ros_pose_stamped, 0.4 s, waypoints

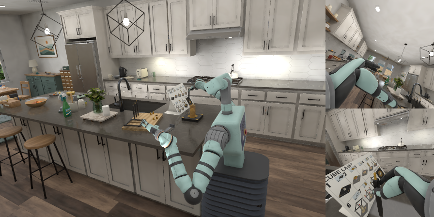R 535 -723 273, 79 -4 -62, -5 -100 0, 0, tips 13 32 104, 13 52 105, 5 38 53. L 441 245 307, 53 -84 -6, -78 -46 -42, 81, tips 13 10 103, 18 -89 104, 3 -89 105. Base. Camera -169 1263 786, 43 -85 -31, -90 -44 -6
right_pose: {position: {x: 0.5352, y: -0.7232, z: 0.2726}, orientation: {x: 0.899, y: -0.025, z: 0.437, w: 0.010}}
right_gripper: {position: 0.0002}
right_thumb: {thumb_x: 0.0134, thumb_y: 0.0320, thumb_z: 0.1045}
right_index: {index_x: 0.0131, index_y: 0.0518, index_z: 0.1052}
right_middle: {middle_x: 0.0053, middle_y: 0.0379, middle_z: 0.0530}
left_pose: {position: {x: 0.4411, y: 0.2449, z: 0.3072}, orientation: {x: 0.547, y: -0.480, z: 0.658, w: 0.195}}
left_gripper: {position: 0.0806}
left_thumb: {thumb_x: 0.0127, thumb_y: 0.0103, thumb_z: 0.1033}
left_index: {index_x: 0.0178, index_y: -0.0890, index_z: 0.1043}
left_middle: {middle_x: 0.0034, middle_y: -0.0895, middle_z: 0.1053}
base: {forward: 0.0000, left: 0.0000, turn_left: 0.000}

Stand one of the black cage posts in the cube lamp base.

right_pose: {position: {x: 0.5426, y: -0.7326, z: 0.1945}, orientation: {x: 0.897, y: -0.030, z: 0.440, w: 0.015}}
right_gripper: {position: 0.0003}
right_thumb: {thumb_x: 0.0134, thumb_y: 0.0400, thumb_z: 0.1015}
right_index: {index_x: 0.0149, index_y: 0.0421, index_z: 0.1022}
right_middle: {middle_x: 0.0053, middle_y: 0.0371, middle_z: 0.0530}
left_pose: {position: {x: 0.4410, y: 0.2449, z: 0.3073}, orientation: {x: 0.547, y: -0.479, z: 0.658, w: 0.195}}
base: {forward: 0.0001, left: -0.0010, turn_left: 0.001}
